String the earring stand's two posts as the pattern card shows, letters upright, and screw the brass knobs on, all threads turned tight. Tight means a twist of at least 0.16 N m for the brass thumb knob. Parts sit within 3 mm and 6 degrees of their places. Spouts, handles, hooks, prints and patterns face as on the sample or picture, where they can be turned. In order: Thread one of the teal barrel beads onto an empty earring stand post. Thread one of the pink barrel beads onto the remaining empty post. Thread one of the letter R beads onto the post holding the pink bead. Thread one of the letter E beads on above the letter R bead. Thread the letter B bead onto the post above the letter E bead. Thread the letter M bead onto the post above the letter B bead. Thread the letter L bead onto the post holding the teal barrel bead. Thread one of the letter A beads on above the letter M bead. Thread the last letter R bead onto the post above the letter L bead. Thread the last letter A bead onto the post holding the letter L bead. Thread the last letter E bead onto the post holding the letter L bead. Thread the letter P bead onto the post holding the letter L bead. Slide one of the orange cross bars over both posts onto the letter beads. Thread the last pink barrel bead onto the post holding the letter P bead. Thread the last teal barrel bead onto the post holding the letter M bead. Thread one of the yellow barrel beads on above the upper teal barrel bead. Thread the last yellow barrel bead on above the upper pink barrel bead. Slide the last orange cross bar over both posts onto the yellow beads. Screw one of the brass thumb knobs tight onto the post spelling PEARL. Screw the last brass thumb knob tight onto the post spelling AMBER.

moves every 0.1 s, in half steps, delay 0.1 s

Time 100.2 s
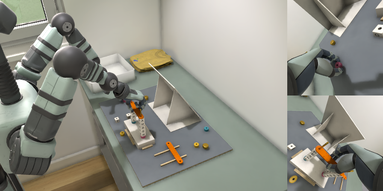C535 R481676474500600503593499538021t513521605i520555606m505555606r492534554e446585410 L462710535499600500406499466017t513475605i520446606m505445605r491466555e413597516

R518480496506502502500t500494499i500508499m500507499r500500501 L499476494500506500500t500501500i500501500m501500500r500500501
R546478492509500504500t500496499 L502456484501510498500t501495499i499504499m500503499r501500500
R572484487514500505500t500499500r500499501 L506440472501516498500t502488496i499506498m500505498r500500497
R592500481517502508500 L512428457500522500500t501492498i499504499m500503499
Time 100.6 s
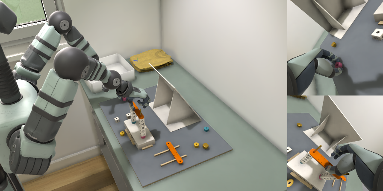C535 R486673474499600506593499537034t513516604i520562605m505562605r492534554e448585406 L462705534499600500405499470016t512475604i520447605m506446605r492466555e411593515

R602514477517502508500r500500501 L514424445499524502500
R603526472518502506500 L517424438500524500500t501495499r500500498
R600532470518502506500e566560455 L515426434500524500500r500500498
R599536472518502506500e560564463 L516430429500524500500t501496499i500503499m500502499r500500498
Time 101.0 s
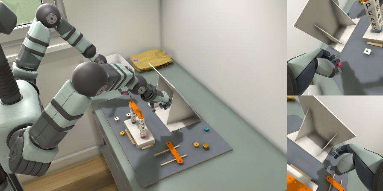C535 R508676470493598519593500536035t513516605i520563605m505563605r492534555e461592397 L466689524500600500401500487015t512474604i520447605m506446605r492466552e403584507

R600538477518500506500e554568478 L517432428500524500500t501496499m500501500r500499499
R597544488518500506500e549574494 L518434429500524500500
R594550498515502506500e544584511 L518436426498524499500t501496499i499502500
R590554510512502504500 L518440426498524499500
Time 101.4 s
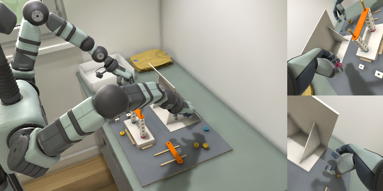C535 R530684466487594532594501535035t513516605i520563605m505563605r492534556e473607392 L470674508500600501400499505015t513475604i520447605m506446605r492465550e396577497

R586556519509502502500 L518444426500524500500t501497499r500500501
R575550524507502500500 L514458431500522500500
R561544526 L511474438500518500500t501499500i500502499
R543532522 L506490455499512502500t501498500r500500501
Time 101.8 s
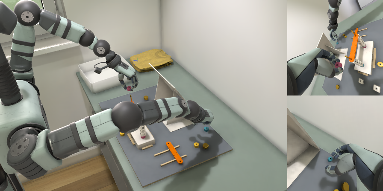C535 R549697470485591538594501534035t513516605i520563605m505563605r492534556e480627401 L475663492500600501403500523016t513475604i520447606m506446605r492465551e393575490

R526522515 L504502471497508500500t501496499
R512508507 L501506486498506499500
hold
Lt500495499i499503499m499502499
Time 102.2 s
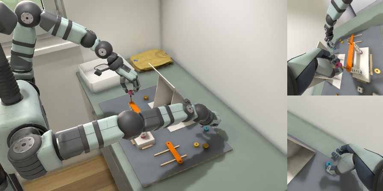C535 R556703474485591539594501534035t513516605i520563605m505563605r492534556e479642410 L476662485499600500405500530015t513475604i520447605m506446605r492465552e394575488

R496496499500500500500 Lt500493499i499504499m499503499r500500499
Lt500493498r500500498
hold
L497498500t501495499m500502499r500499498
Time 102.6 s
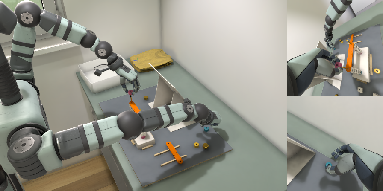C535 R556702474485591539594501534035t513516605i520563605m505563605r492534556e479642410 L476662485500600500405500530015t513474604i520447605m505446605r492465551e394575488

R495498496 Lt501496499i500503499
hold
Lt500496499m500501500r500501501
R496498499
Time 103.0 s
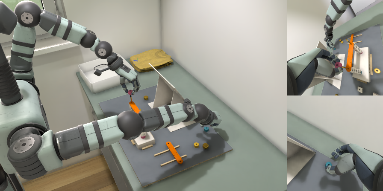C535 R556702474485591539594501534035t513516605i520563605m505563605r492534556e479642410 L476662485500600500405500530015t513474604i520447605m505446605r492464549e394575488

Lt500495499
L497500500t501496499
hold
hold
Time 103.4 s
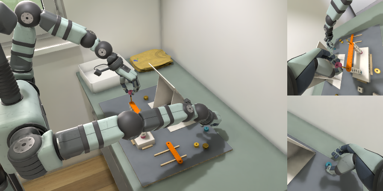C535 R556702474485591539594501534035t513516605i520563605m505563605r492534556e479642410 L476662485500600500405500530015t512474604i520447605m505446605r492465550e394575488

R496504499 L497504500503500500500
R497512498 L497510500506500499500r500500501
R495522496 L498510499
R494526498 L498510499
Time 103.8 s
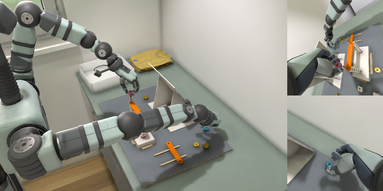C535 R556704474485591539594501534035t513516605i520563605m505563605r492534556e479644411 L476664486500600502405499530015t513474604i520447605m505446605r492465550e395575487

R494522501 L497512500
R494514501 L497518500
R494506498 L497530500
L498540499
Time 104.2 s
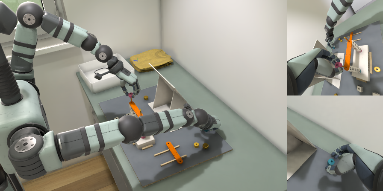C535 R556709474485591539594501534034t513516605i520563605m505563605r492534556e478648412 L476667485500600502405499530015t513474604i520447605m505446605r492465551e396576487

L498536499
L498524499
Rm499500501 L497510500
hold
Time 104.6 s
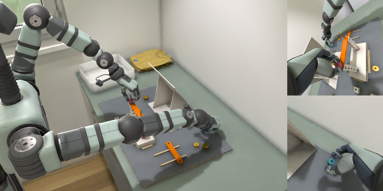C535 R556709474485591539594501534034t513516605i520563605m506563605r492534556e478648412 L476674485500600502405499530015t513474604i520447605m505446605r492465551e401578488

hold
hold
hold
R495502496t500503499i499499500m500498500 L498500499t500497499i499502499
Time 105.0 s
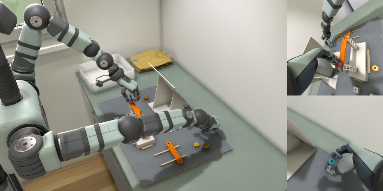C535 R556709474485591539594501534034t513516605i520563605m505563605r492534556e478648412 L476674485500600502405499530015t513474604i520447605m505446605r492465551e401578488

Rt500506500i499495500m500495500 L498502499t500499500i500501500m500501500
Ri500492500 Lt500501500i500499500m500499500
Rt499504500i500496500m500494500
Rt499505500i500496500m500494500 Lt500501500i500498500m500498500
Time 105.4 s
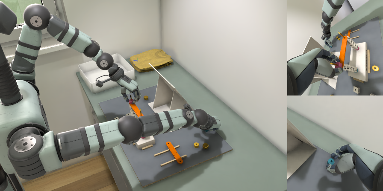C535 R556709474485591539594501534026t513521605i520557605m506561606r492534556e478648412 L476675485500600502405499530017t513476604i520447605m505446605r492465551e401578488

Ri500496500m500494499 Li500498500m500498500
Rt500503499i500499500m499497499 L497496500500504500500t500503500i500495500m500496500
R494500498t502516495i499492498m499490497r500500498 L497490500501508498500t500506500i500490501m500494500r500500501
R491490498500498500500t503523491i498489496m499488495 L496482499504516498500t500507500i500491500m500494500r500501503
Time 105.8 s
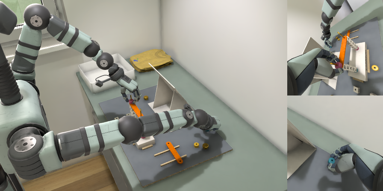C535 R556709474485591539594501534018t512525604i520555605m506557605r492534556e478648412 L476674485500600502405499532022t513478604i520444605m505442605r492465551e401578489

R488478496500494500500t503524490i498486495m499487495r500500497 L491476496504524498500i500495500r500501503
R479456494500490500500t502519493i498488496m500491496 L483472490504530498500r500500503
R463440492500484500500t501512496i499491498m500494498r500500498 L476476485504532498500r500500502
R444430488500478500500t501511496i499492498m500495498r500500498 L470490480505534496500
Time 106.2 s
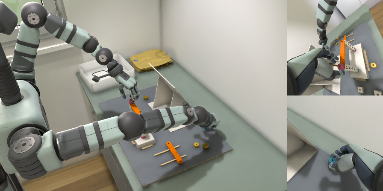C535 R553703473483591538592501539014t512528604i520554605m505554604r492534552e479642408 L474669484502600505413500549033t512483604i520437605m505437605r492466555e398577490

R429430484500476500500t501510497i499494498m500496499r500500498 L466506475505534496500
R420434483500476500500t501508498i499495499r500500498 L465526474505534496500
R419438484499476502500i499495498r500500498 L465544474502534497500
R418440486499476502500t501509497r500501498 L471562478502534497500
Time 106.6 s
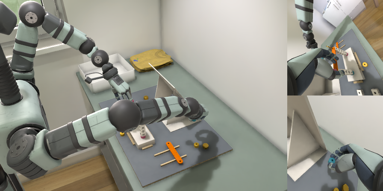C535 R538688470477591534584500555015t512527604i520554605m505555605r492534550e479620396 L467672479507599508429500570034t512484604i520437605m505437605r492466555e396576491

R418442486500476500500m500497498r500501498 L480574483504534495500
R418442486500474500500t501508498m500497499e478452453 L485580486504534495500
R417442488499474502500t502510497i499494499m500496499r500501499 L488580489504534495500
R413444490499474502500t502514495i499492498m500494498r500501499 L493576492502532494500
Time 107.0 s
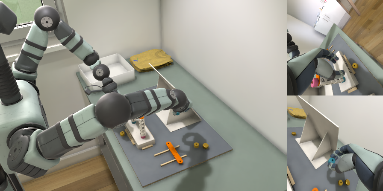C535 R520675466471591529572500570015t512527604i520553605m506555605r492535548e473606385 L463689475512599507449500586034t512484604i520437605m505437605r492466555e407582495

R412448491499474502500t502515495m499493498 L495564494501526496500
R412450491500474500500 L495546496500518497500
R410454490500476500500t502510497i499493498m500495498 L497528498501512498500
R416468489500478500500 L497512500
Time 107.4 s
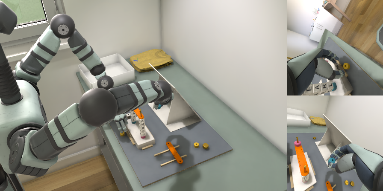C535 R501664464467591523557500582014t512527604i520553605m505554605r492536547e466597376 L463701474516599505465501594034t512484604i520437605m505437605r492466555e418592499

R426482492499480502500t501506499i499495499m500497499
R448496493500486503500
R468504496502492501500t501506499i499496499
R484504498500496500500t501505499m500498500
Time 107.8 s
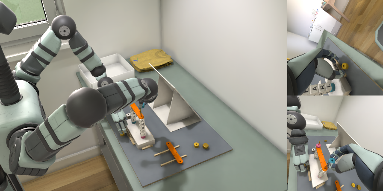C535 R487662461463591519547501589015t512526604i520553605m505554605r492536547e461593371 L462702474516599506466500594034t512484604i520437605m505437605r492466555e419594499

Rt501504499i499497499m500499500r500500501
Rt501503499i499498499r500499502
Rr500499503
Rt501503500
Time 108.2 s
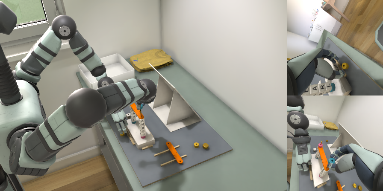C535 R486662461463591518545501589016t512525604i520553605m505555605r492535548e461592371 L463702474516599506466500594034t512484604i520437605m505437605r492466555e419594499

Rt501504499
Rt501506498
Rt501505499
hold
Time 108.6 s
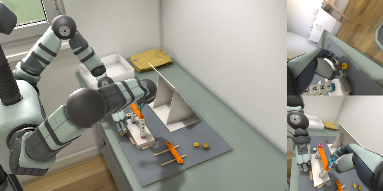C535 R486662461463591518545501589016t512526604i520554605m505555605r492535550e461592371 L463702474516599506466500594034t512484604i520437605m505437605r492466555e419594499

Rt501506499i500496499m500498499
Rr500500499
R499498502
Rt501505498
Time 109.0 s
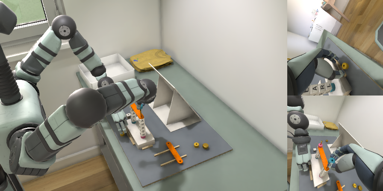C535 R486662461463591518546501589015t512526604i520554605m505555605r492535550e461592371 L463702474516599506466500594034t512484604i520437605m505437605r492466555e419593499

Rt501504499
R497500500
Rt501506499i499496499
R496500499501500496500t501507498
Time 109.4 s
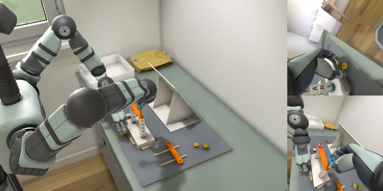C535 R487662461463591518546501589016t512526604i520553605m505554605r492535549e461592371 L463702474516599506466500594034t512484604i520437605m505437605r492466555e419593499

R494500498500500490500
R494502498498500489500t501506499
R496506499
R497510500
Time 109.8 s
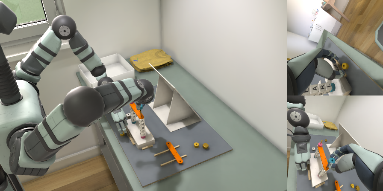C535 R486663461469593518545498589015t512526604i520553605m505555605r492535549e460591371 L462702474516599506466500594034t512484604i520437605m505437605r492466555e419593499

R499514502t500505499
R497524500t500504499i499497500
R497538500t500503499r500500501
R497540500t501503499m500499500
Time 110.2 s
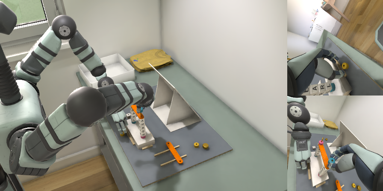C535 R486667461469593518545498589016t512526605i520553605m505555605r492535549e461592372 L463702474516599506466500594034t512484604i520437605m505437605r492466555e419594499

R498530499t501502499i500498499r500500502
R498516499i500499499r500499502
R497506500t501502500
Rt501504499i500498499
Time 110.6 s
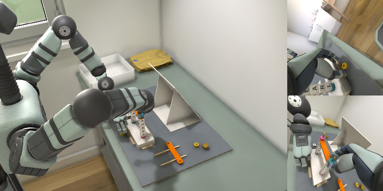C535 R486673461469593518545498589016t512525604i520553605m505555605r492535551e464595373 L463702474516599506466500594034t512484604i520437605m505437605r492466555e419594499

Rt501507498i500496499m500498499
Rr500501499
Rt500503500i499498500m500499500r500500499
R497500500t500499500i499500500m500500501r500499500
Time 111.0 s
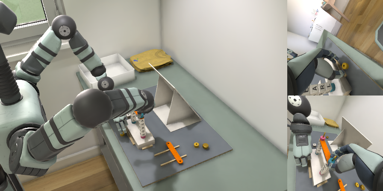C535 R486673461469593518545498589015t512526604i520553605m505555605r492535551e464595373 L463702474516599506466500594034t512484604i520437605m505437605r492466555e419593499

Rt500498500i500501500m500501500r500499501
hold
Rt500498500i500501500m500502500
Ri500502500m500502500
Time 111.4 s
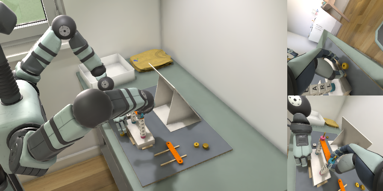C535 R486673461469593518545498589019t512524604i520554605m505556605r492534552e464595373 L463702474516599506466500594034t512484604i520437605m505437605r492466555e419593499

R504500498t500495500i500505500m500505500
R512500497500504497500t501493500i500507500m500506500r500500502
R528504493498508496500r500500503
R546512489495510494500
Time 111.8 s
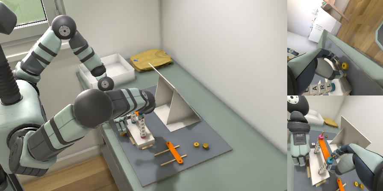C535 R488674461470594518547498588030t512518604i520560605m505561605r492534553e464595373 L463702474516599506466500594034t512484604i520437605m505437605r492466555e419594499

R564522485493512490500
R576530485490516487500i500501500r500500501
R582536484490518487500
R582540484490518487500
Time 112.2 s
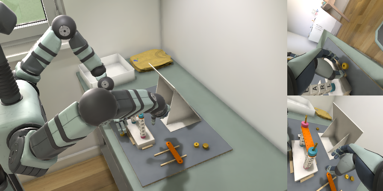C535 R504679458479597515556499583034t513516604i520562605m505563606r492534555e466597377 L463702474516599506466500594034t512484604i520437605m505437605r492466555e419594499

R580542483490518487500
R580544483490518487500
R579546484490518487500
R578548486487518488500
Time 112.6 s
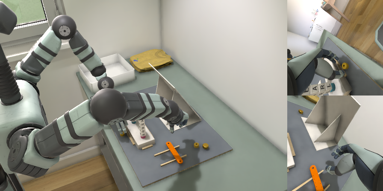C535 R522689454489599510566500575034t513516604i520563605m505563606r492534555e471603384 L463702474516599506466500594034t512484604i520437605m505437605r492466555e419593499

R570548487488516489500
R560544487490514490500
R544536491492512491500
R526524495495508494500
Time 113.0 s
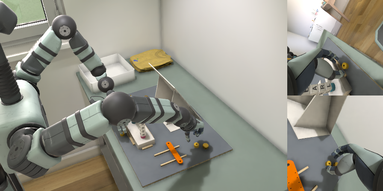C535 R538700452497600502575501567034t513516604i520563605m505563606r492534555e476611393 L463702474516599506466500594034t512484604i520437605m505437605r492466555e419593499

R511512498497504498500
hold
hold
hold
hold
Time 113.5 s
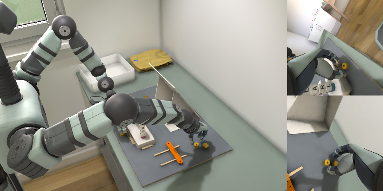C535 R540702451499600500577501564034t513516604i520563605m505563606r492534555e477615396 L462702474516599506466500594034t512484604i520437605m505437605r492466555e419593499

hold
R498506499
R498514499
R498522499
R498526499
R497524500
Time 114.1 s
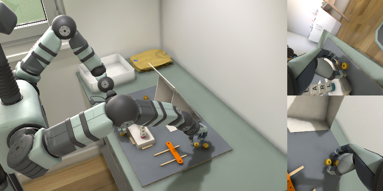C535 R541705451499600500576501564034t513516604i520563605m505563606r492534555e477617396 L463702474516599506466500594034t512484604i520437605m505437605r492466555e419593499

R497516500
hold
hold
hold
